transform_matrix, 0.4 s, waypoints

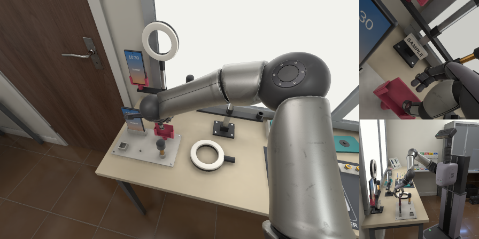R 533 -27 891, 0 0 -100, 92 -39 0, 25, tips 13 20 104, 20 58 105, 6 57 105, -9 34 55. Base. Head -10 48. Camera 129 -15 1360, 66 -12 -74, -17 -98 0
matrix: 0.393 0.920 0.000 0.533 0.920 -0.393 0.001 -0.027 0.001 -0.001 -1.000 0.891; gripper: 0.025; thumb: 0.013 0.020 0.104; index: 0.020 0.058 0.105; middle: 0.006 0.057 0.105; ring: -0.009 0.034 0.055
base: 0.000 0.000 0.000
head: -0.175 0.837

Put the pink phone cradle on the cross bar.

matrix: 0.392 0.920 -0.008 0.533 0.920 -0.392 0.002 -0.026 -0.002 -0.008 -1.000 0.885; gripper: 0.013; thumb: 0.013 0.024 0.104; index: 0.020 0.049 0.105; middle: 0.006 0.050 0.105; ring: -0.009 0.034 0.054
base: 0.000 0.000 0.001
head: -0.172 0.837
